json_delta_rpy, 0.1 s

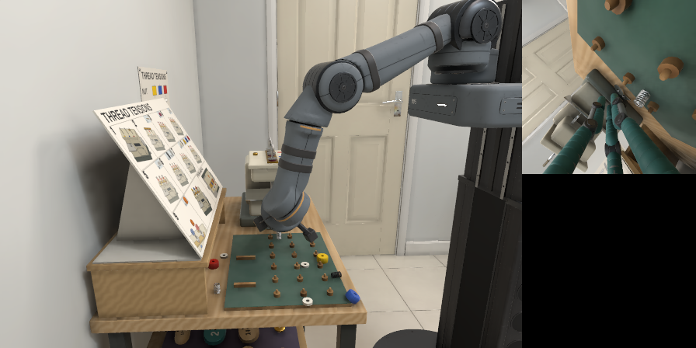R 501 -54 42, 0 -88 -47, 0 47 -88, 14. Base. Camera 561 832 413, -2 -96 -26, -100 2 -2

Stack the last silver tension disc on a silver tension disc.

{"arm": {"position": {"x": 1.6, "y": -6.1, "z": -3.0}}}
